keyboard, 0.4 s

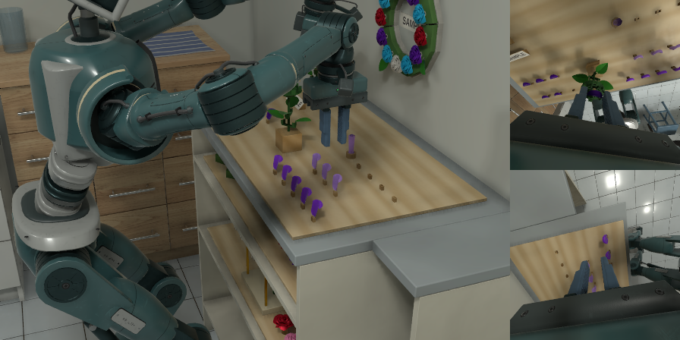R 141 532 1184, 1 100 1, -95 1 -33, 23. L 108 490 1505, -20 98 4, -19 0 -98, 29. Base. Camera 713, -1 45 89, 100 2 0

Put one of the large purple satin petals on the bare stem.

L> d1 f14 x2
